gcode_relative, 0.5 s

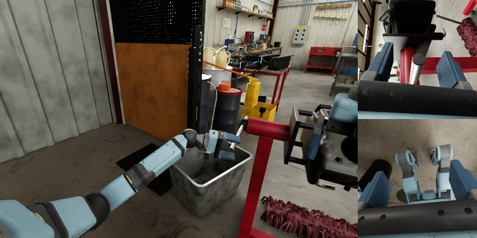R 511 -3 1034, 0 0 -100, 0 -100 0, 94. L 722 273 835, 47 -87 -13, 1 15 -99, 71. Camera 139 59 1221, 70 58 -41, 64 -77 0

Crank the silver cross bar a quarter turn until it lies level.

T2 G91 G1 X-22.6 Y43.1 Z10.6 A-0.2 B0.3 C0.0 S94.0
